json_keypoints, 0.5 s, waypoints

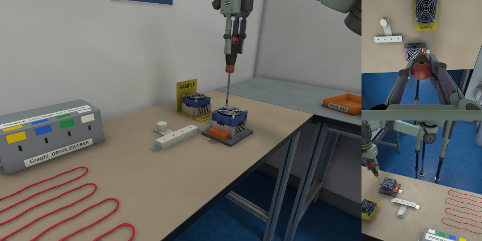R 751 -172 1076, 0 -1 -100, 4 -100 1, 33. Base. Camera 314 400 1128, 71 -59 -40, -64 -77 1
{"arm": {"points": [751.2, -171.6, 1195.7, 750.4, -145.8, 1075.6, 752.3, -198.7, 1075.9]}, "base": [0.0, 0.0, 0.000]}

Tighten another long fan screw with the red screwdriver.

{"arm": {"points": [751.0, -171.3, 1196.4, 731.0, -164.6, 1076.3, 772.3, -177.9, 1076.6]}, "base": [-0.1, 0.0, 0.000]}
